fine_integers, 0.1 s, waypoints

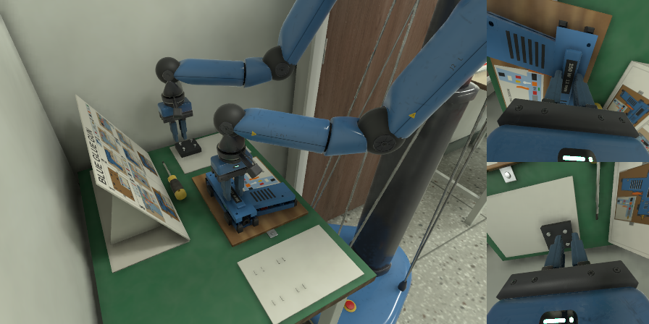R 545 -338 862, 0 0 -100, 99 11 0, 18. L 470 -31 850, 0 0 -100, 99 11 0, 25. Base. Camera 660 542 1432, -28 -73 -62, -93 37 -1
54488,-33784,86196,-20981,-23364,-29,1787,46985,-3079,85000,20958,23387,45,2499,0,0,0

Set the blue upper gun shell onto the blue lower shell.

54464,-33727,86237,-20961,-23333,-124,1787,46983,-3059,84387,20899,23478,-62,1189,61,-36,0
